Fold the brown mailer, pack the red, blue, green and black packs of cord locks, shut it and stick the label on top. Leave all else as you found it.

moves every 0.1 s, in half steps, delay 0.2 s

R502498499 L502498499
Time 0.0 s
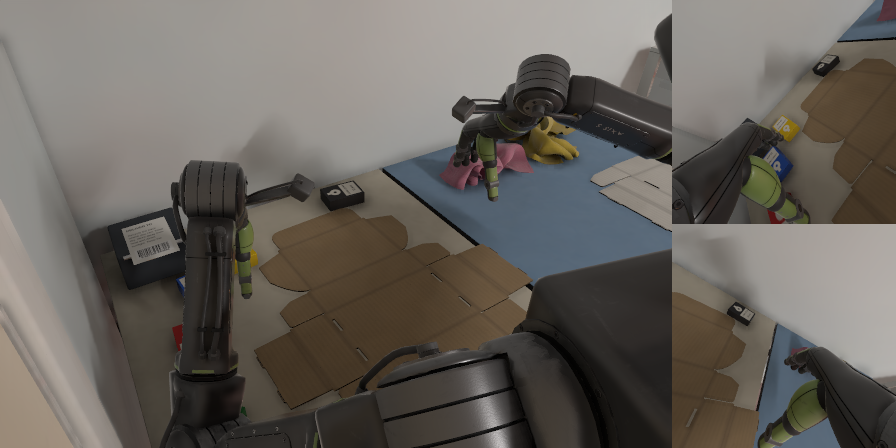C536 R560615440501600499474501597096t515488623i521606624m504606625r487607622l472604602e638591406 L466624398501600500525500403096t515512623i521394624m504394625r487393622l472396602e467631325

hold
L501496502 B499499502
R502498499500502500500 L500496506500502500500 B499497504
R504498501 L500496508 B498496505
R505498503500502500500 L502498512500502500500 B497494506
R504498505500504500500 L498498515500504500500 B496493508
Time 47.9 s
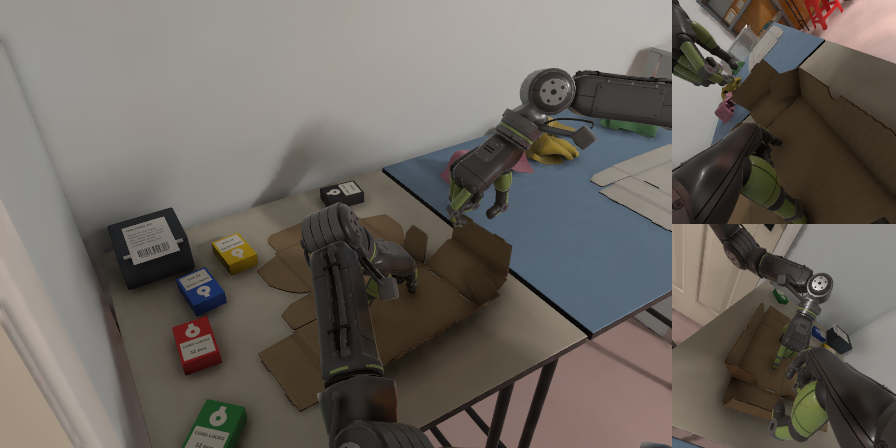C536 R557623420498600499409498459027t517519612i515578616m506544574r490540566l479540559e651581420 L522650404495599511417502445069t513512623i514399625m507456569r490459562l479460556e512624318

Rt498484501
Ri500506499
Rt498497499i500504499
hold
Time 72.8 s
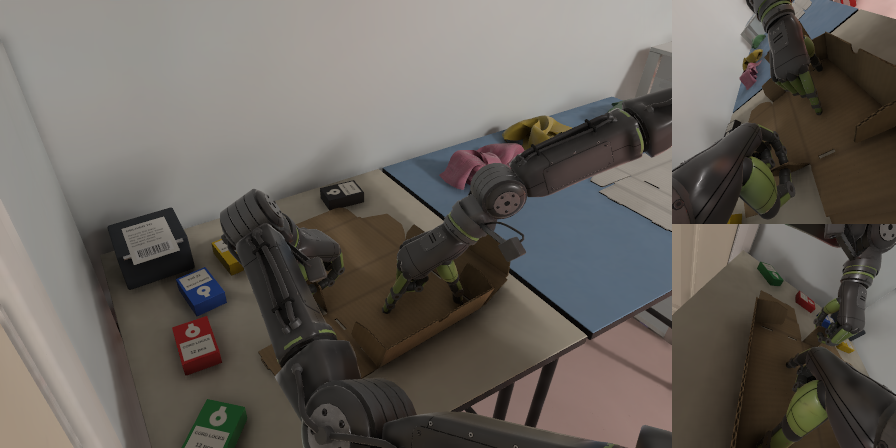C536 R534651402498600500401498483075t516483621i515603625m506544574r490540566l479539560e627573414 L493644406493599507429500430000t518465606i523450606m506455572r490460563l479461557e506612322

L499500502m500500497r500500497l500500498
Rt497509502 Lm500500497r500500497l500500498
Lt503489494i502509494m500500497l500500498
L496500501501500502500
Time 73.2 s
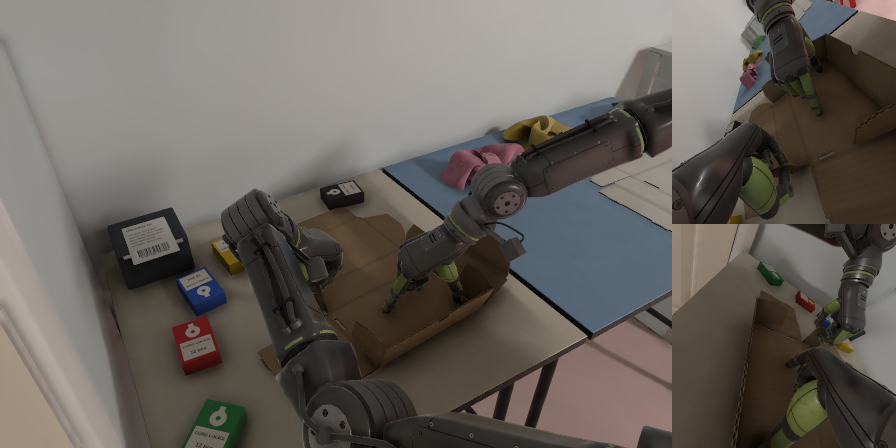C536 R534651402498600500401498483075t515483621i515603625m506544574r490540566l479539560e627573414 L493644405493599507428500430000t516465606i519450607m506455569r490460560l479460554e506612322

L501498496504502505500m500500497r500499498l500499498
L507494488507504508500
Rt497510502 L516490478511508509500
L522492470512510513500m500500498r499499499l500499499e487528445
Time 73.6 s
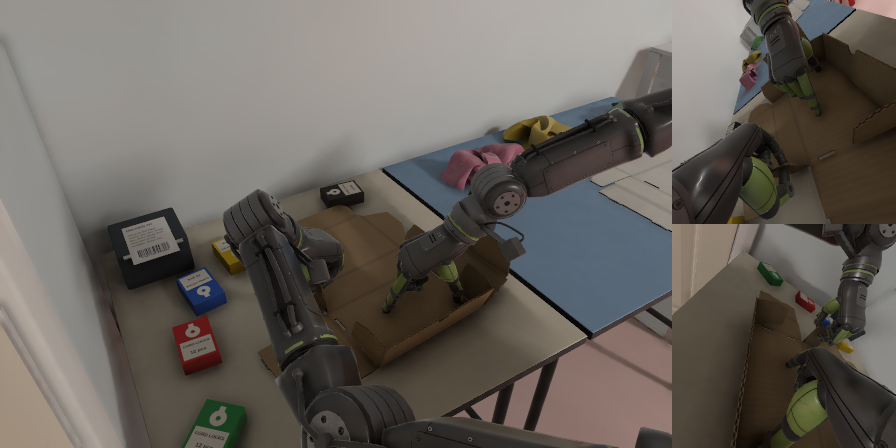C536 R534651402498600500401498483075t516483621i515603625m506544574r490540566l479539560e627573414 L494643405491599510428500431000t517465606i519450607m506455565r490460557l479460552e506613321

R511540501 L525496465512508513500
L526502463514508512500
L526508463514508512500t502488494i502511493r500498499
Rt497509501i497488502 L525518465514506512500
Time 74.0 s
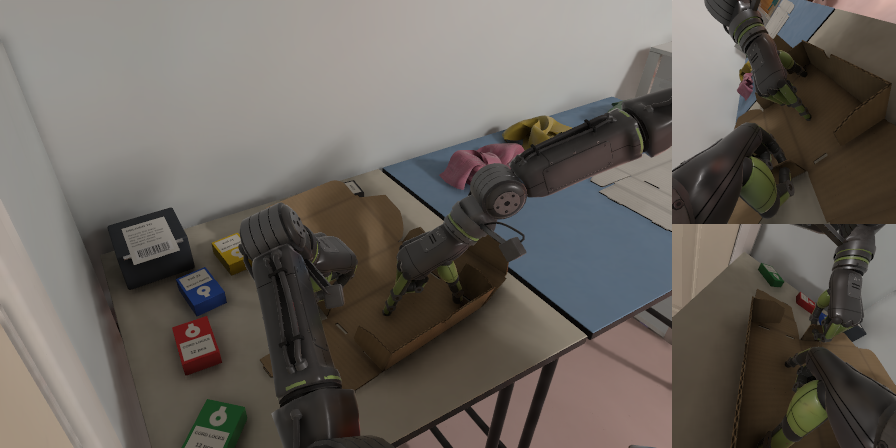C536 R534651401498600500402498482075t515483621i518603625m506544574r490540566l479539560e627573414 L498642399483596520424500435000t517464606i519449608m506455563r490459556l478458551e504618311

L522526468512504513500
Rt498509502i497488502 L520534471509502510500
Ri497488502 L518542476506500506500
Rt499510502 L513544481503500503500
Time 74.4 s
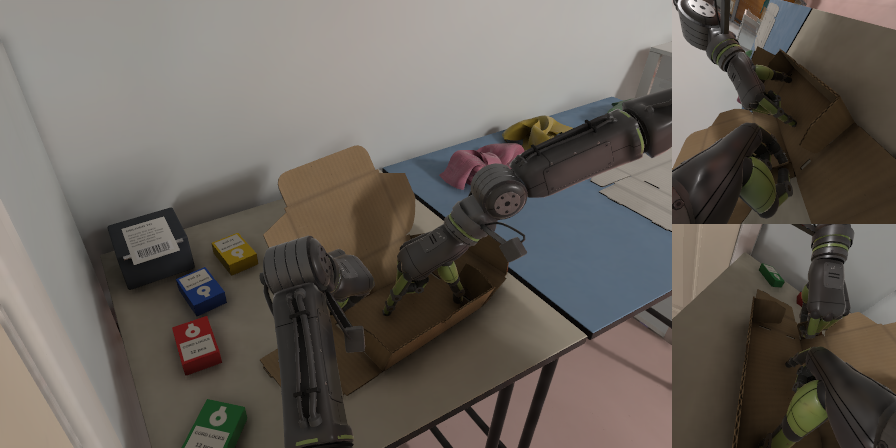C536 R534651401498600500402498482075t514484620i517603624m506544574r490540566l479539560e627573414 L502644393475591532421500438000t515463606i520450608m507455561r490457556l478458550e504625298

Rt500510503 L507542489
Rt501511503 L503538497t507487493
Lt506487493
Ri498488503
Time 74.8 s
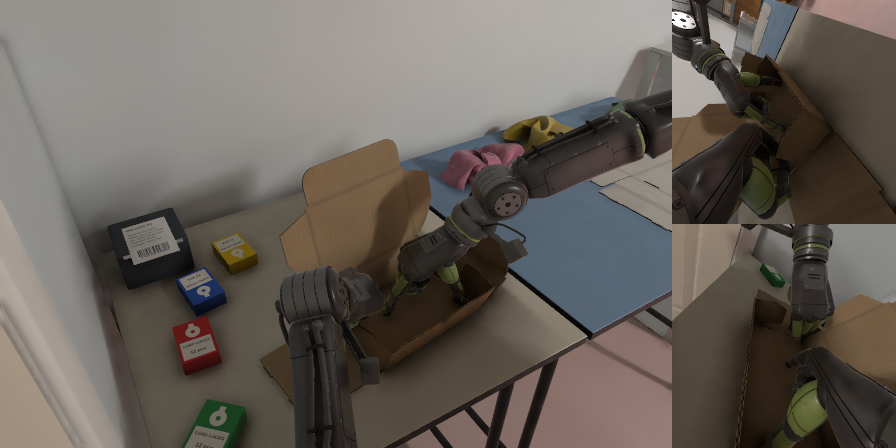C536 R534651400498600500402498482075t513484620i515603624m506544574r490540566l479539560e627574414 L504648389472589537421501438000t513465607i520451607m507455559r490457556l478458550e505629291

Rt501511503
Rt502511503
hold
hold
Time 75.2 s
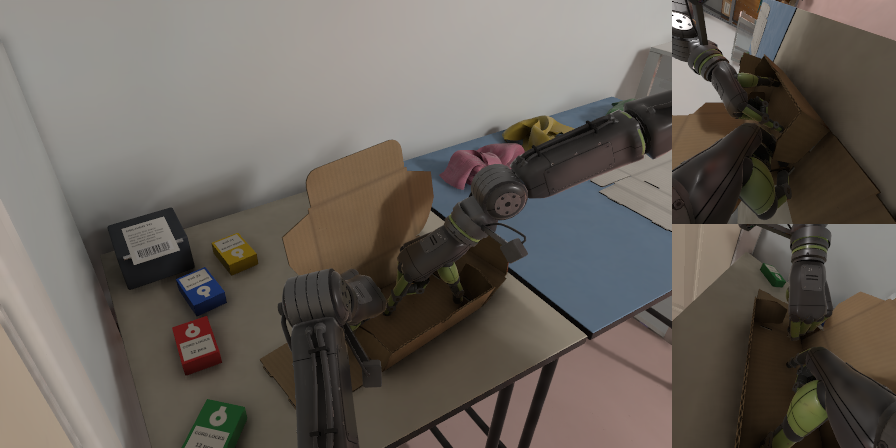C536 R534651400498600500402498482074t513484621i515603624m506544574r490540566l479539560e627574414 L505649389471588537421500438000t513465607i520452607m507455559r490457556l478458550e506629290

L496530501
Rt503511503 L498534499493498496500
L498538494493494496500
L500542492494494495500
Rt503510502i499488502 L498540494494494495500
L497536497
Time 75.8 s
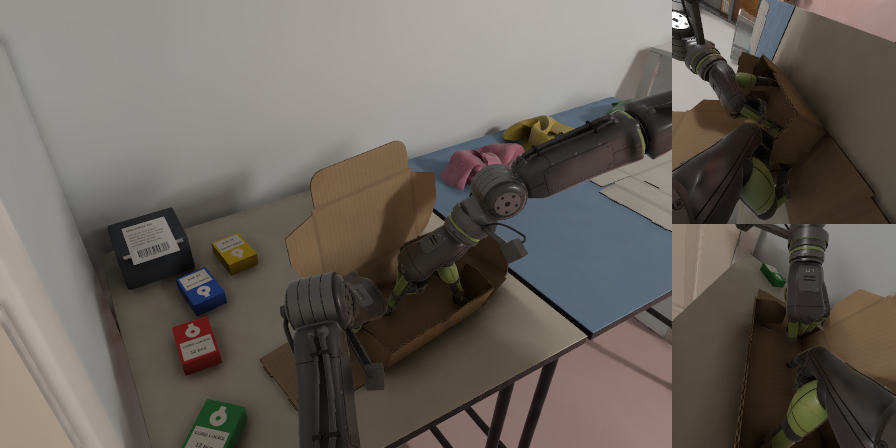C536 R534651401498600500402498481074t513484621i515603624m506544574r490540566l479539560e627574414 L505650388470588536422500437000t512466607i520452607m507455558r490457555l478458550e506630289

L496534499
Rt503509502i499487503
hold
Rt504509502
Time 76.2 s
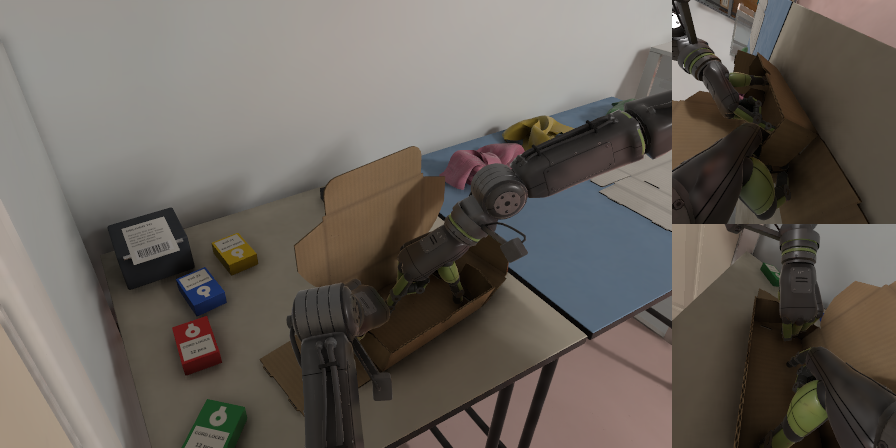C536 R534651401499600500402499481074t514485621i515604624m506544574r490540566l479539560e627574414 L506651387469588537424500435000t511466608i520453607m507455559r490456554l478458550e506631287

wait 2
L494532502
L495534504
L493536504491498492500
L493538504
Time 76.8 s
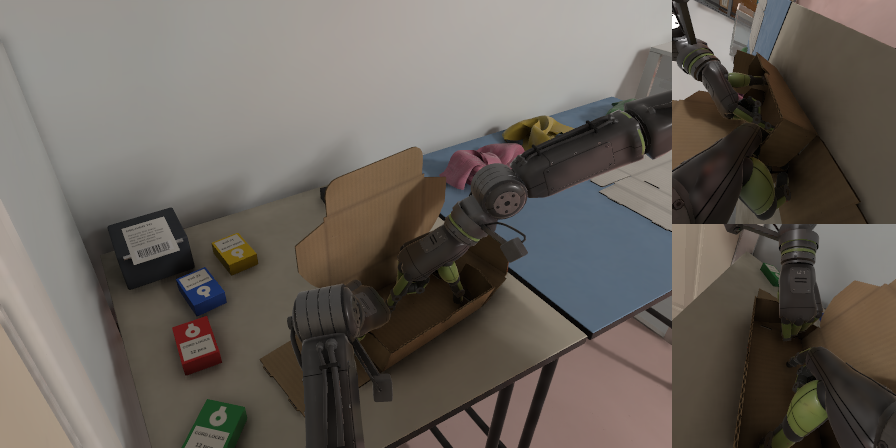C536 R534651401499600500402499481074t514485621i515604624m506544574r490540566l479539560e627574414 L506652387468587537424500435000t511466608i520453606m507455559r490457554l478458550e506631287

Rt504508502
Rt505508502
hold
hold
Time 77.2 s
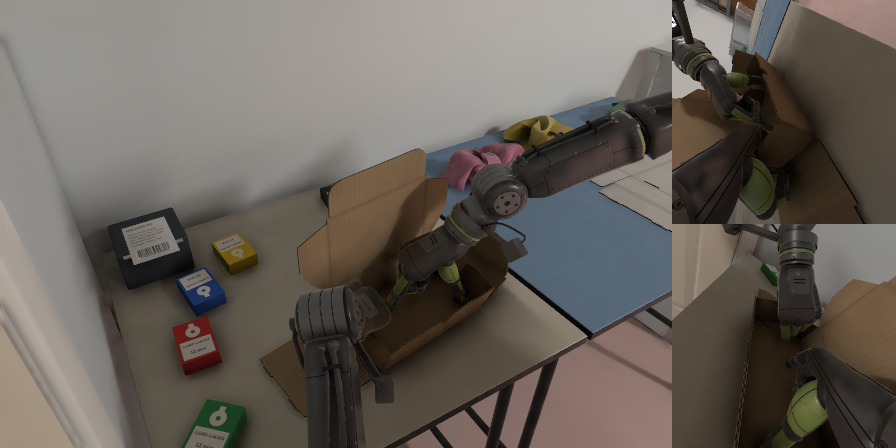C536 R534651401498600501402499481074t514485621i515604624m506544574r490540566l479539560e627574414 L506652387468587537424499435000t511467608i520454606m507455559r490457554l478458550e507631286

hold
hold
Ri498487503
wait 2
Rt506508503
hold
Rt506509502
Rt506509502
Rt506508502
Rt506508502
hold
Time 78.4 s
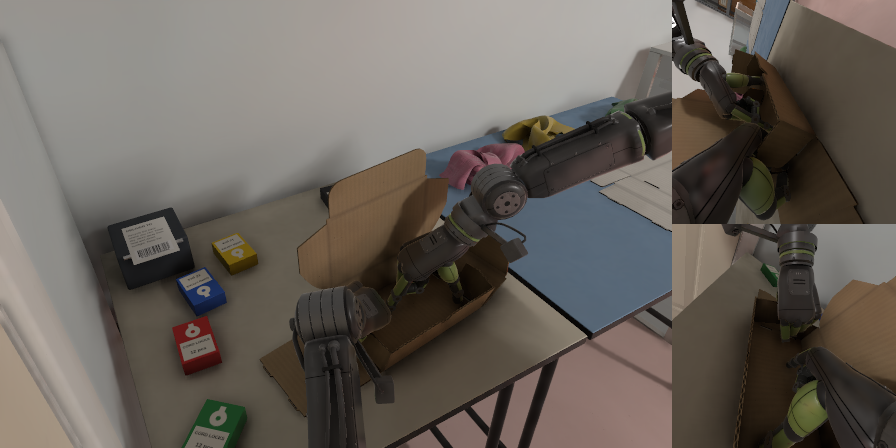C536 R534651401498600501402498481074t514485621i515603624m506544574r490540566l479539560e627574414 L506652387468587537424499435000t511467608i520454606m507455559r490457554l478458550e507631286

hold
hold
Rt506508502i499488502
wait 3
Ri499487503
Lt508483490i502508494
L492536502t509479487i503511491
L494538502t509478486i503512490
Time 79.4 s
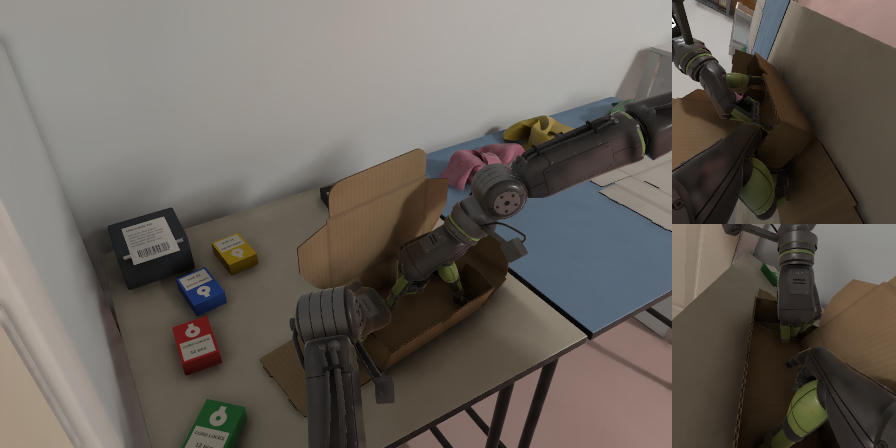C536 R534651401498600501402498481074t514485621i515604624m506544574r490540566l479539560e627574414 L506652387468587537424499435000t511467608i520454606m507455559r490457554l478458550e507631286

Rt506508502 L494540502
L496542499
hold
hold
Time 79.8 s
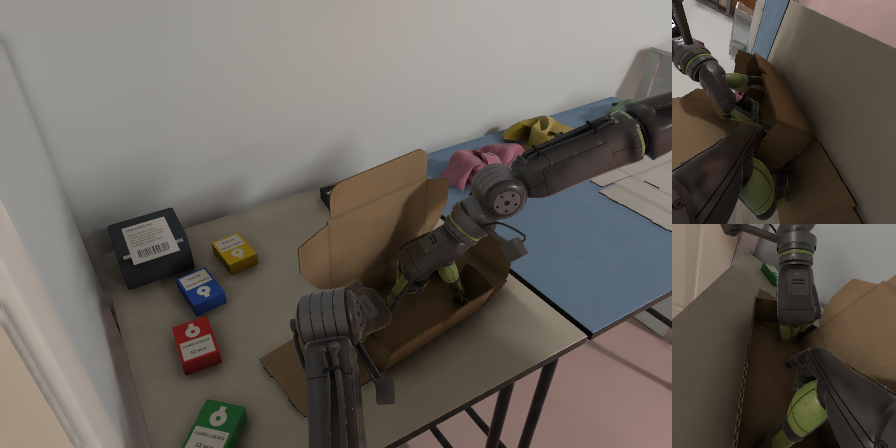C536 R534651401498600501402498481074t515485621i515604624m506544574r490540566l479539560e627574414 L506652387467587537424499435000t510467608i520454606m507455559r490457553l478458550e507632286

Rt507508502
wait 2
R508528506
R508514506
R506488505
R505460503t505508502i500486503
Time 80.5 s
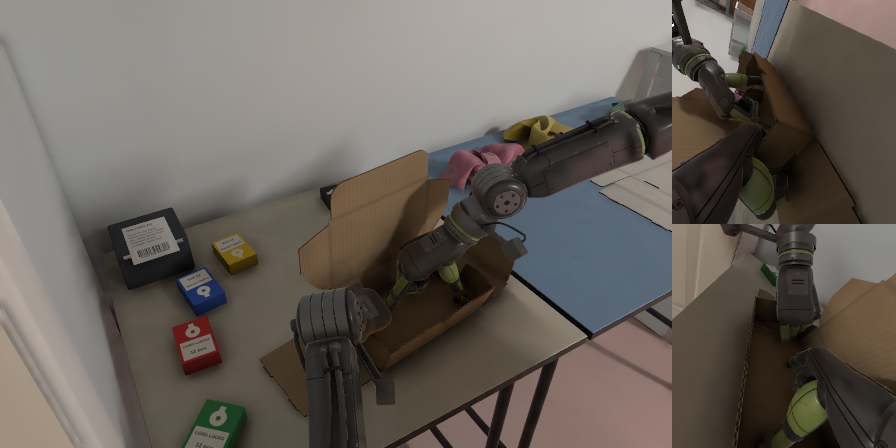C536 R535650401499600501402499481072t515486622i515603624m506544574r490540566l479539560e627574414 L506653387467587537424499435000t510467609i520454606m507454560r490457553l478458550e507632286

R505428503t501505502i501492502
R507410504t496504502i501503500e523446501
R512406507498502501500t495502501i501508499e530448501
R518410511497502503500t495504500i500505498e539454503
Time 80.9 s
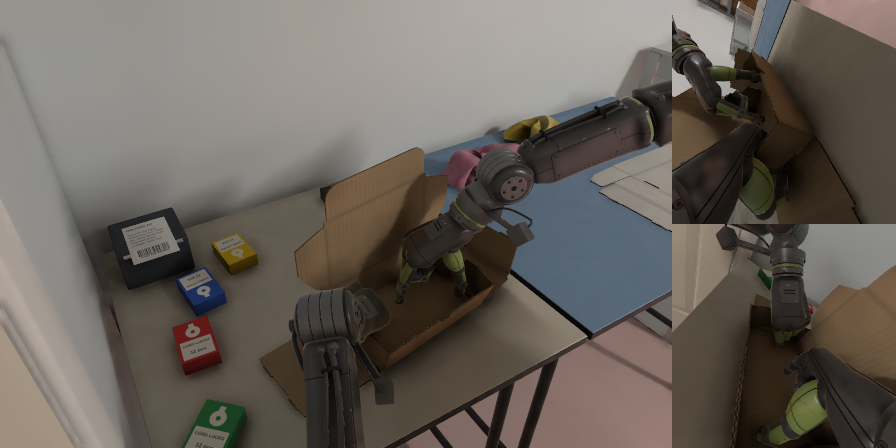C536 R536642401499600500402499482057t521494624i514589627m506544574r490540566l479539560e630569414 L506653387468588537424500435000t510467608i520454605m507454561r490457553l478458550e507632286

R531430526495506510500
R542452541493512519500t499503500
R553474557491516526500t500503499i500498499
R559486563490518530500t500502500i500498500
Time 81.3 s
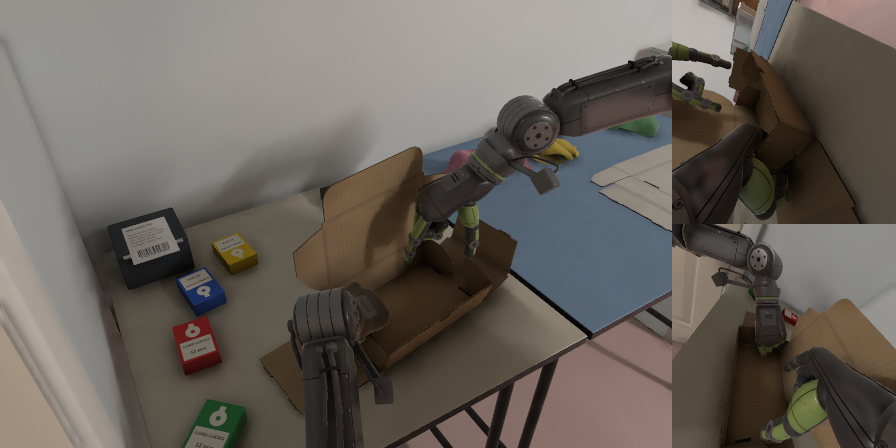C536 R541623404495600499401495485056t515498625i515595626m506544574r490540566l479539560e639559415 L506653387469588537424500435000t510467608i520454605m507454561r490457553l478458550e507632286

R562492567490520530500t500511501i501489501m500500498r500500498l500500498e607524509
R562494565490520530500t500505500i500495500m500500501r500499500l501500500
R559494563490520530500m500500501r500500501
R556502560490518530500t500500499i500498499r500500501l500500501
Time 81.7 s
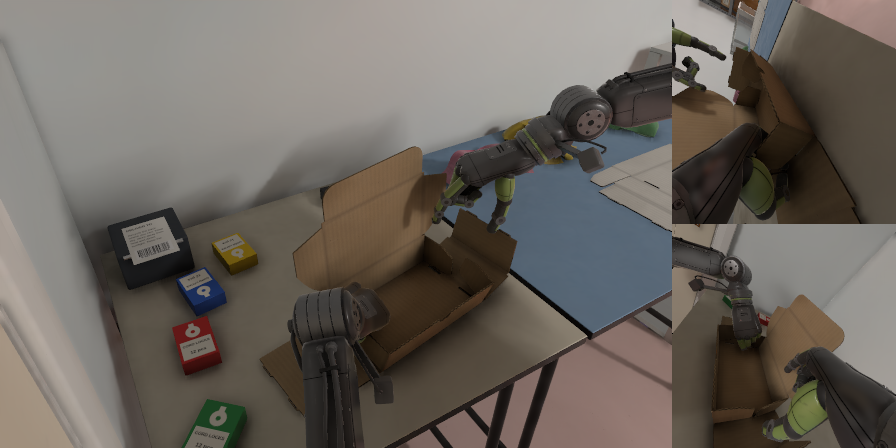C536 R553619416473596495404473499049t515503625i515591626m506544573r490540565l479539559e662563419 L506653387469588536424500435000t510467608i520454605m507454561r490457553l478458550e507632286

R544520549494520527500t500503500i500496500
R533542532495522525500t500504500i500496500e539500490
R517550516496518522500t500513500i500488500m500500498r500500498l500501498e503464495
R512550511497518518500t500504500i500497500m499500500r500501500l501500500e487472500
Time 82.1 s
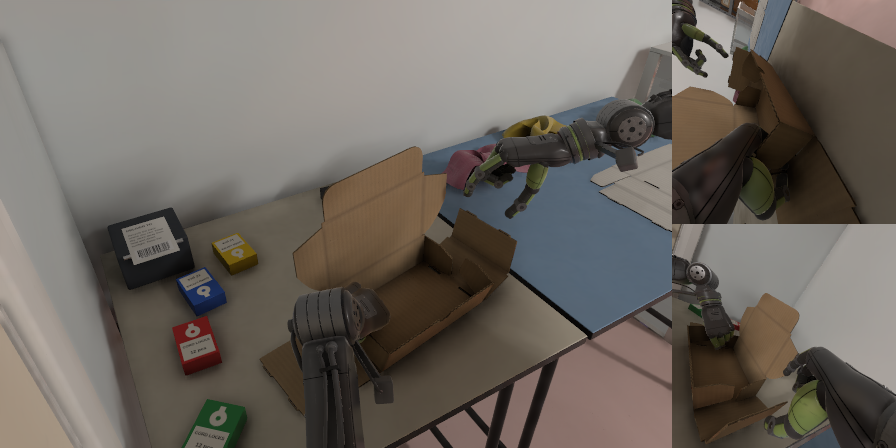C536 R565619428452587496413453515042t515507624i515585625m506544574r490540566l479539560e681573417 L506653387469588536424500435000t510467608i520454605m507454561r490457553l478458550e507632286

R510550512498518515500t500502500i500497500r500500501e492504502
R507546510499516511500t500498500i500503500m500500501r500500501l500500501e505528503
R504536507499512509500
R499520504
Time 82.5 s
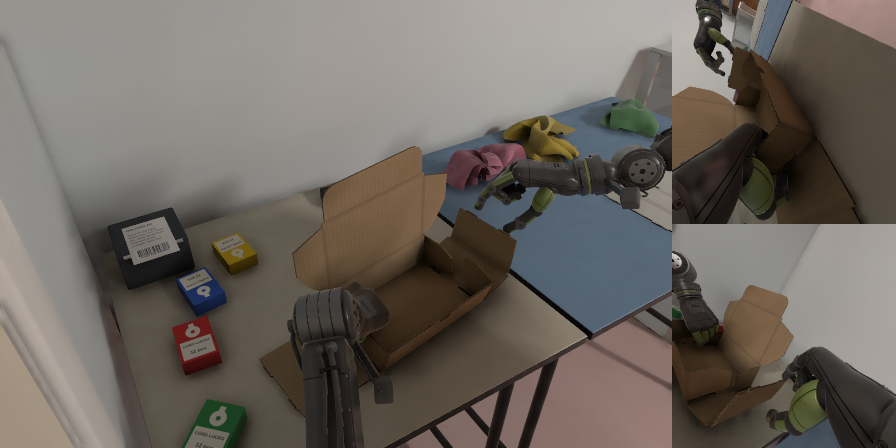C536 R568629430439579502424441527032t515514625i515579625m506544574r490541566l479539559e681569416 L506653387469588536424500435000t510467608i520454605m507454561r490457553l478458550e507632286

hold
hold
hold
hold
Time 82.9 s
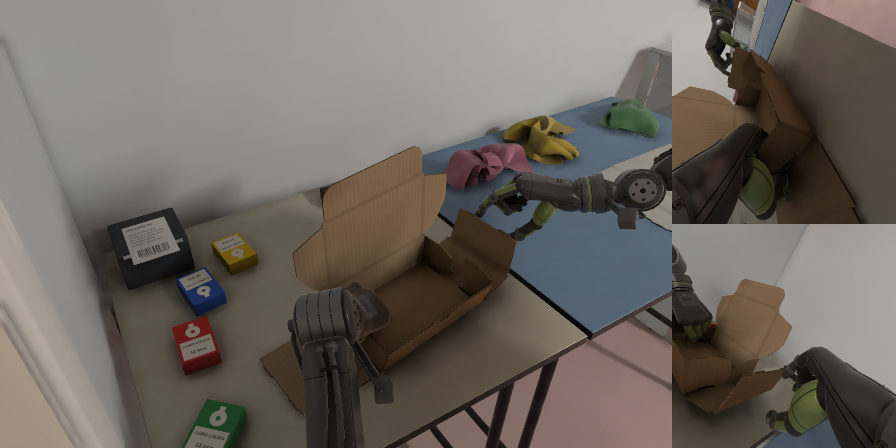C536 R569633431436577505428438532033t515514625i515580625m506544574r490540566l478539560e682574417 L506653387469588536424500435000t510467608i520454605m507454561r490457553l478458550e507631286

hold
R493502504
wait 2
R496504501
R491510497
R485518492e487512504
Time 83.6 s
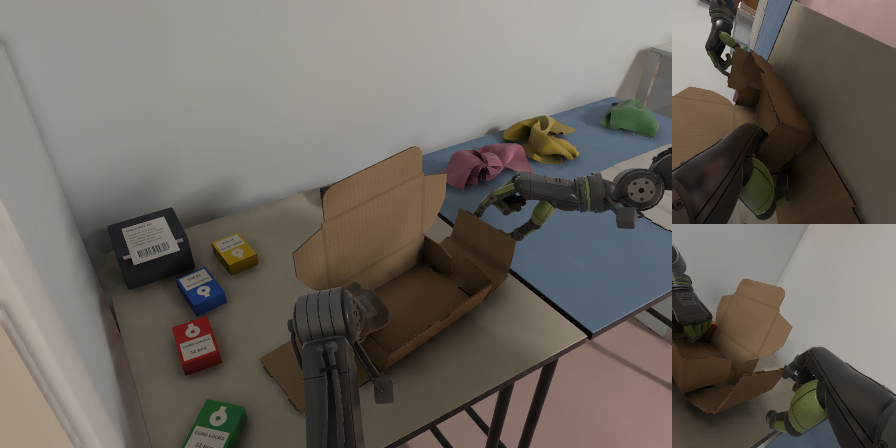C536 R569633431436577505428438532033t515514625i515580625m506544574r490540566l478539560e681574417 L506653387469588536424500435000t510467608i520454605m507454561r490457553l478458550e507631286

R477530486e479522506
R471538482500502500500e467526508
R463536476
R460530473
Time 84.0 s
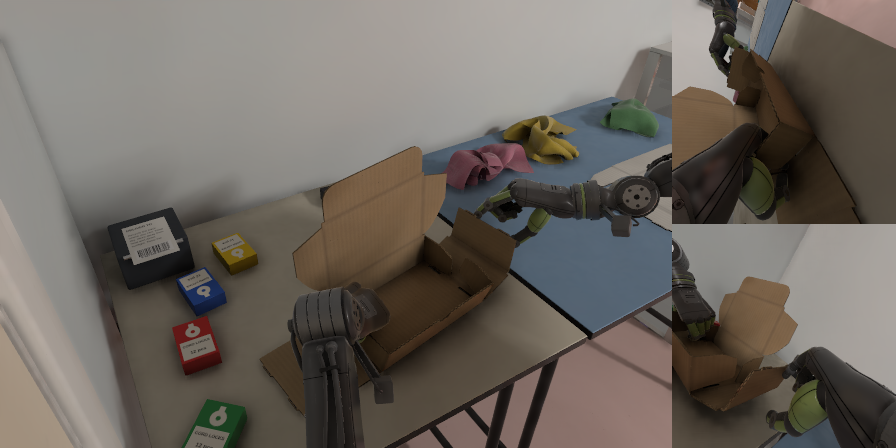C536 R567637429436577504428438532033t515514625i515580625m506544574r490540566l478539560e679576418 L506653387469588536424500435000t510467608i520454605m507454561r490457553l478458550e507632286

R458512471501494502500
R461498470504488505500t500501500
R468486470508480506500t500506500i501494500m500500499r500500499l501500499
R473480475511474507500t500508499i501491499m500500497r500500497l501500498
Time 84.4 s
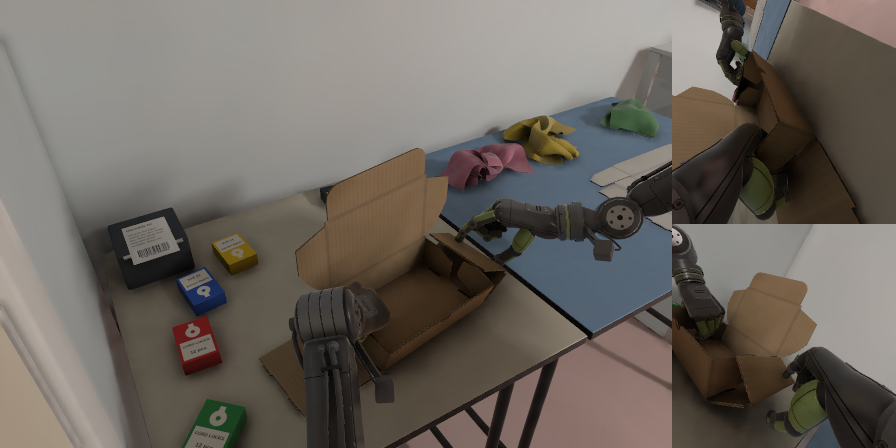C536 R559642423435576505429437531034t515514625i514581625m506544574r490540566l478539560e670579419 L506653387468588536424499435000t510467609i520454605m507454562r490457553l478458550e506632286

R480480481515470508500t500507499l500500497e508520498
R487486485517468507500t500507499i501493499m500500497r500500497e502510499 Le509502501
R488490487516466505500t501506499i501494500
R487494485514466504500t501506499
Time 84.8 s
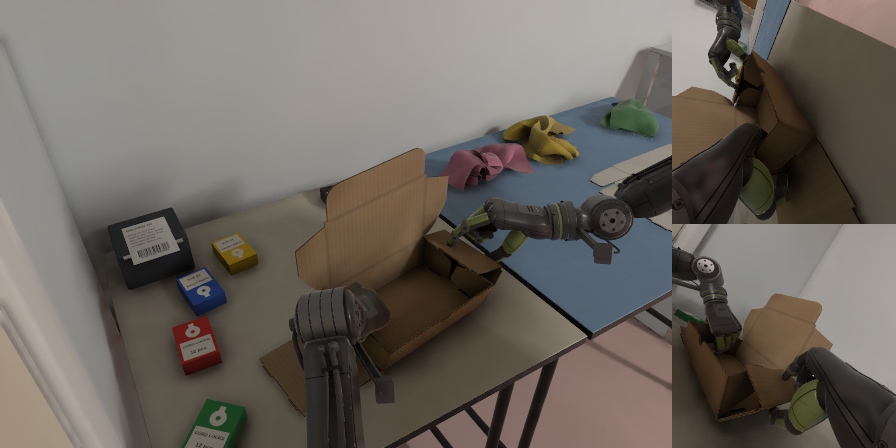C536 R554637417430571498429430510025t515520624i515575625m506544571r490540563l479539557e669583419 L506653387468588536424500435000t510467608i520454605m507454562r490457553l478458550e507632286

R485494486513466500500t501506500i500495500
R488496489512466498500t502506500i500495500e454458501
R489498491513466494500i500495499e454466500
R489502491512466492500t503507499i501494499r500501500e458476498
